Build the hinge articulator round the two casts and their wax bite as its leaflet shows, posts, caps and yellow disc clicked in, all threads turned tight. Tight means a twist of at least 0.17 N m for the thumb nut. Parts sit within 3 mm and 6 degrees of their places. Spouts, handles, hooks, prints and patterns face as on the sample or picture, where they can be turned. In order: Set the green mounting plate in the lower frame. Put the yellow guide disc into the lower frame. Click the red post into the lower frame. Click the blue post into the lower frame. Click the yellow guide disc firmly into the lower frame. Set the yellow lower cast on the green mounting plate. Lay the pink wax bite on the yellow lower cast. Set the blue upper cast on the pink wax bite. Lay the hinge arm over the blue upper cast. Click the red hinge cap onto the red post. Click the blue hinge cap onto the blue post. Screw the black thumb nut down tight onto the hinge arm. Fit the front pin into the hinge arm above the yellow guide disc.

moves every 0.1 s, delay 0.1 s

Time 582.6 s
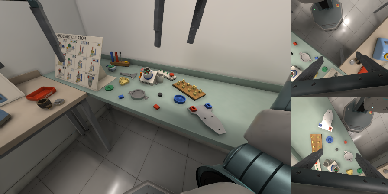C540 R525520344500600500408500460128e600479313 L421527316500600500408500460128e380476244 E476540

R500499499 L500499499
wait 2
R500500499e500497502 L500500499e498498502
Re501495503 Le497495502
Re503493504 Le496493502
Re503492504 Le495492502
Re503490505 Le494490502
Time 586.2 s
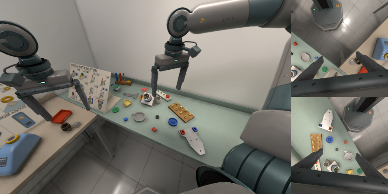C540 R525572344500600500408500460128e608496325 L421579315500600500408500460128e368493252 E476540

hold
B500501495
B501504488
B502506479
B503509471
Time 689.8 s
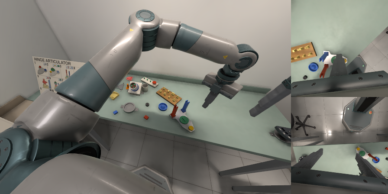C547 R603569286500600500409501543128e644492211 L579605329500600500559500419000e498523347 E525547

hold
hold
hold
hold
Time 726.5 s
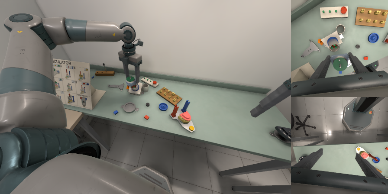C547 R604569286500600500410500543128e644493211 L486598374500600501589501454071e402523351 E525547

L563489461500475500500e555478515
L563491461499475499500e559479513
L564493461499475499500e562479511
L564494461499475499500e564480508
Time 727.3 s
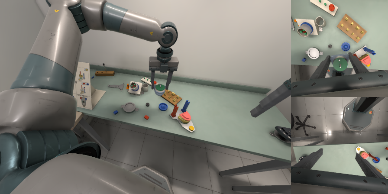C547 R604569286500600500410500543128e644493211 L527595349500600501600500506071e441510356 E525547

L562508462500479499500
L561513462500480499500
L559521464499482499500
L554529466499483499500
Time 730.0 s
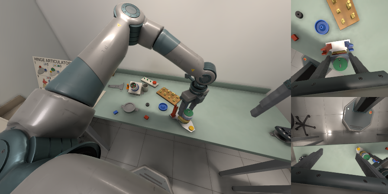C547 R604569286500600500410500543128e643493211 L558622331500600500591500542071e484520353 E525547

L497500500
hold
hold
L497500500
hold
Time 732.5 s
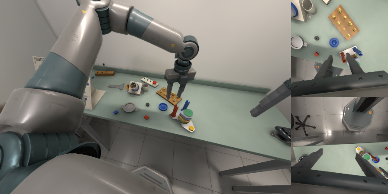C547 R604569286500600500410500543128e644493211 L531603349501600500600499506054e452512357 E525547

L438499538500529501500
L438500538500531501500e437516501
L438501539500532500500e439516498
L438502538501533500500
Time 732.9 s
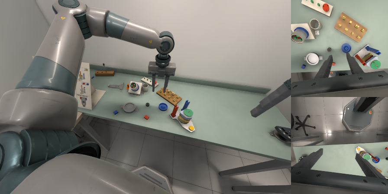C547 R604569286500600500410500543128e644493211 L512603361500600500596499472054e431518358 E525547

L439503538501533500500
L439504538501533501500
L439505538500533501500
L439506538500534501500e453519488
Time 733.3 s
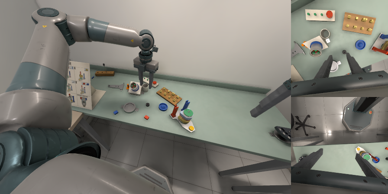C547 R604569286500600500410500543128e644493211 L495604372500600500582500443054e412524356 E525547

L439507538500534500500e456517486
L439507538501533500500
L440508538501533500500
L440510538501532501500
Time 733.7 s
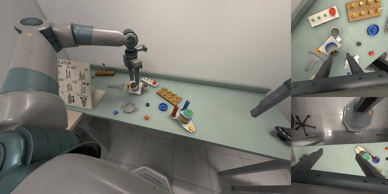C547 R604569286500600500410500543128e644493211 L476607385501600500556499417054e398530351 E525547

L440512538501531501500
L440514538501530501500
L441515538501528500500e480513490
L442518537501527500500
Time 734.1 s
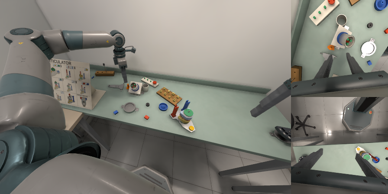C547 R604569286500600500410500543128e644493211 L457611398500600500525500403054e388536346 E525547

L444522535500525500500
L449528531501522501500
L458532526501518501500
L472530517501513501500
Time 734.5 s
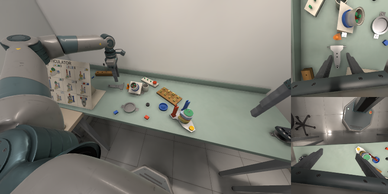C547 R604569286500600500410500543128e644493211 L440620409501600499500499400054e385541344 E525547

L485525509
L494515503
hold
L500501499501501500500
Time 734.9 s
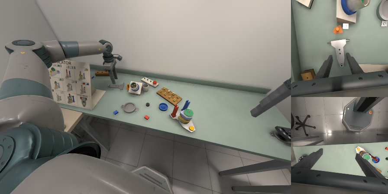C547 R604569286500600500410500543128e644493211 L436626411500600500494500400054e384543345 E525547

hold
hold
L501499499500500500500
L501503498
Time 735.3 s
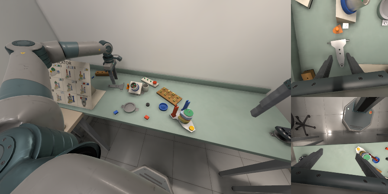C547 R604569286500600500410500543128e644493211 L436627411500600500493500400054e384544345 E525547

L501512498
L501522497
L501532497500501500500
L501533497e507510506
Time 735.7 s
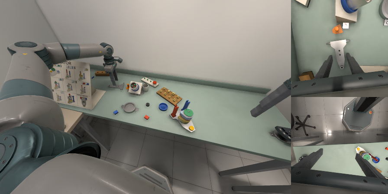C547 R604569286500600500410500543128e644493211 L436633411500600500493500400054e385546345 E525547

L501527498
L501517499
L500509499
L500503499
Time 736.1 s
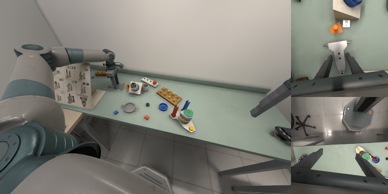C547 R604569286500600500410500543128e644493211 L437640411500600500492500400054e386548346 E525547

hold
hold
L500499499500500500460
L500499499500500500460
L500499499500500500460
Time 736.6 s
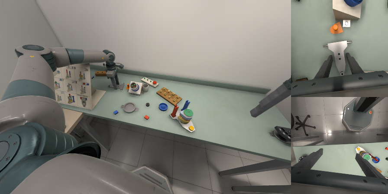C547 R604569286500600500410500543128e644493211 L437641411500600500492500400037e386548346 E525547

L500499499500500500490
L499499499500500500490
L499499499500500500490
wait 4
L500490499500499500500
L501479498500497500500
L504460496500493500500
L508445493500488500500
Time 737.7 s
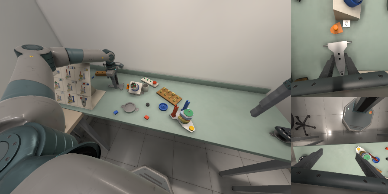C547 R604569286500600500410500543128e644493211 L437637410500600500494500400037e385546345 E525547

L516436488500484500500e500475497
L525434483500481500500
L534438476500478500500
L542444471500476500500
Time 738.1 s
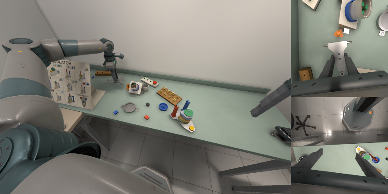C547 R604569286500600500410500543128e644493211 L442618407500600500512500401037e385538344 E525547

L548452466499474500500
L553459463499473500500
L557466461499472500500e525476511
L558471460500471500500e529475512
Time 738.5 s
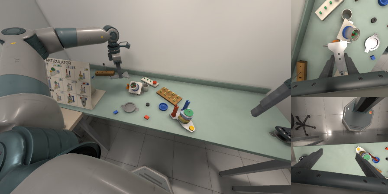C547 R604569286500600500410500543128e644493211 L460601395500600500543500410037e390531346 E525547

L560477458500470500500e533475513
L561482458500470500500e537477514
L562486457499469499500e540478514
L562489457499469499500
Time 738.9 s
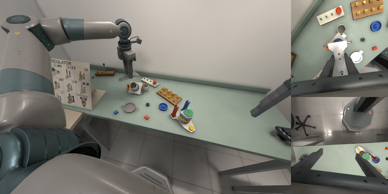C547 R604569286500600500410500543128e644493211 L477596384499600501567501426037e400523350 E525547

L562492456499468499500
L563494456500468500500
L562497456500468500500e556479511
L563499457500469499500e560479509
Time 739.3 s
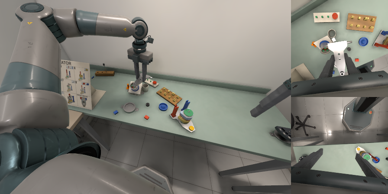C547 R604569286500600500410500543128e644493211 L497594370499600500589501454037e417517354 E525547

L562501457500469499500e562480506
L562502457500470499500e565482504
L562504457500470499500e567485502
L562506457500471499500e569487499
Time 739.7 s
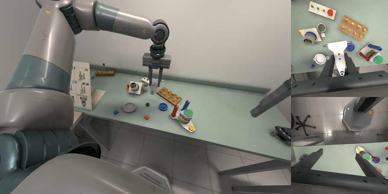C547 R604569286500600500410500543128e644493211 L517594356499600501599501486037e437510356 E525547

L562509457500472499500e570490496
L561511458500474499500e571492493
L561513458499476499500e572495490
L560514458499477499500e571498487
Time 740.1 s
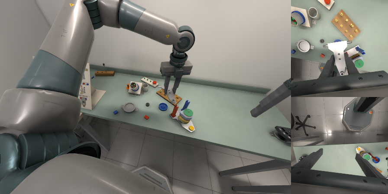C547 R604569286500600500410500543128e643493211 L540598341500600500598500521037e459506354 E525547

L556518460500480499500
L550520465500482499500
L535521475500488499500
L520520485500492500500
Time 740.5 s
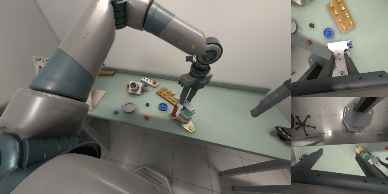C547 R604569286500600500410500543128e643493211 L555603331500600500592500539037e479507349 E525547

L508514493
hold
hold
hold
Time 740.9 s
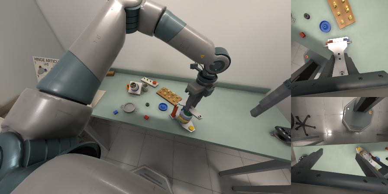C547 R604569286500600500410500543128e643493211 L559608328500600500590500543037e483509349 E525547

hold
L498503499500501499500
L498506499
L498509499
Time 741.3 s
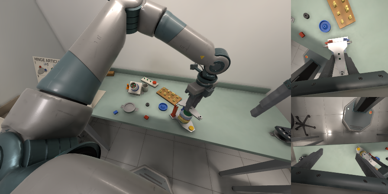C547 R604569286500600500410500543128e643493211 L559610328500600500590500543037e483509349 E525547

L498509499
L499508499
L499506500
L499504500
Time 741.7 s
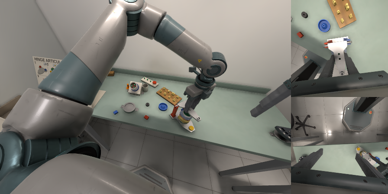C547 R604569286500600500410500543128e643493211 L559612328500600500590500543037e484511350 E525547

hold
hold
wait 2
L499502499
L499505499
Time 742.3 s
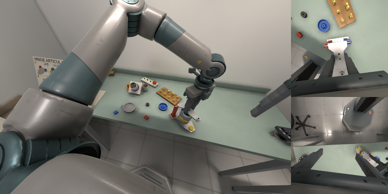C547 R604569286500600500410500543128e643493211 L559613328500600500590500543037e484512350 E525547

L499507499
L499507499
hold
hold
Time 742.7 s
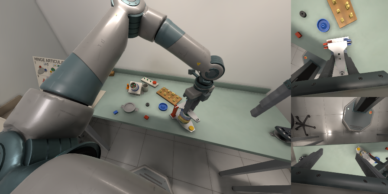C547 R604569286500600500410500543128e643493211 L559615328500600500591500543037e485513350 E525547

hold
hold
L499500499500500500512
hold
L499499500
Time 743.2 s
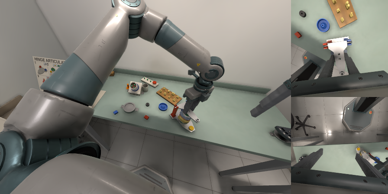C547 R604569286500600500410500543128e643493211 L559616328500600500591500542049e485513350 E525547

hold
R497499500500500500460 L498497500
R490502503500500500460e501503511 L498490500
R481506507500501500460e501504521 L496481500500501500500
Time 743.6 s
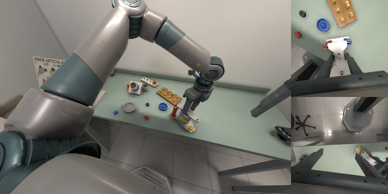C547 R603569286500600500410500543096e643493212 L559615328500600500591500542049e484513350 E525547

R466514514500501500460 L482472502500504500500
R453520521500502500471 L465469504500509500487
R442525525500503500500e477484560 L447475506500514499500
R436527527500503500500e469482566 L434485508500518500500
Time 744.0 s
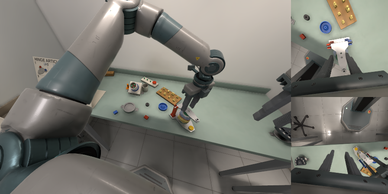C547 R593574291500600500410500544042e639491226 L553607329500600500593500537036e474507351 E525547

R434528528500503500500e464484569 L427494509500521500500
R435528528501503500500e460488569 L424500508500523501500
R435529528501504501500e457492569 L425503508500525501500
R435529528501504501500e453496568 L426505508500526501500
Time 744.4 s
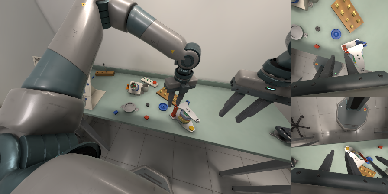C547 R570584301501600499412501548042e627485247 L528605332500600500599500511036e452507355 E525547

R435529528501504501500e450499567 L429507508500526500500
R435530528501504501500e447503565 L430509507500526500500
R436531528501504501500e445507562 L431510507500526501500
R436531528501505501500e443511558 L431510507500526501500
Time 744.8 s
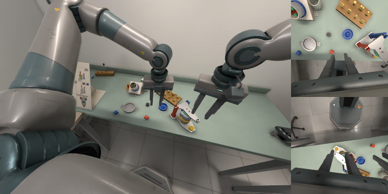C547 R552593309501600500414501551042e610485268 L508608335501600500599499485036e427512355 E525547

R437531528501505501500e442516555 L432511507500526501500
R437531528500504501500e441519551 L431512507500526501500
R438532527501504501500 L430514508500526501500
R438533527501504501500 L429515508500525501500
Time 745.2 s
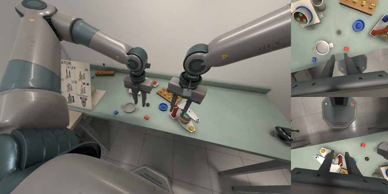C547 R532603318501600499417501555042e591490285 L486612338501600500590499457036e402521350 E525547

R439534526 L428517507500524501500
R440535526501503500500e442532537 L429519507500523501500
R444536524501503500500e444533532 L433522506500520501500e431548455
R451536521e455539529 L441524506500517501500e441544457
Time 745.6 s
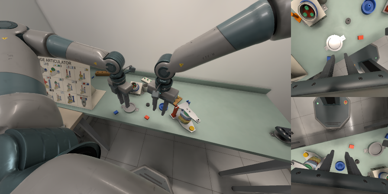C547 R513615327501600499419501559042e572499298 L463618341501600500576499435036e377535337 E525547

R466532515501502501500e474540524 L458524504501512501500e461534467
R481526508e488533518 L476522502501507501500e479520481
R493516503 L490515500
R499508500
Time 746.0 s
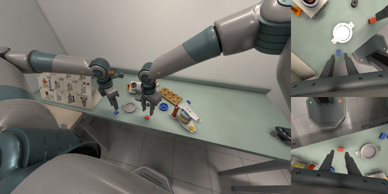C547 R502625332500600499420501560042e566510304 L450626342501600500567499426036e368543328 E525547

hold
hold
hold
hold
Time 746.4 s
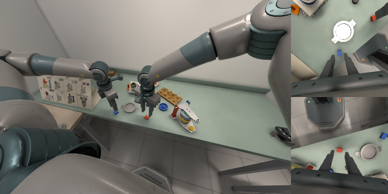C547 R501627332500600500420500560042e566510305 L449627342500600500566500425036e367544328 E525547

hold
hold
R501498498 L503498498
hold
R501498498
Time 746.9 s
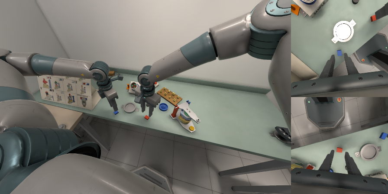C547 R502626332500600500420500560042e566510304 L449627342500600500566500425036e367544329 E525547

hold
hold
R501508499e503514505
R501517499e506525509
R501529499e507537513
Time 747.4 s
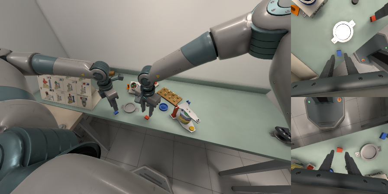C547 R502627332500600500420500560042e567513305 L450627342500600500566500425036e368544329 E525547

R501534500500501500500e508544514
R501532499e505539512
R501524499
R500513498
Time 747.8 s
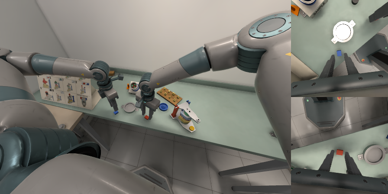C547 R502638332500600500421500561042e569524309 L450627342500600500566500425036e367543329 E525547

R500506498
hold
hold
hold
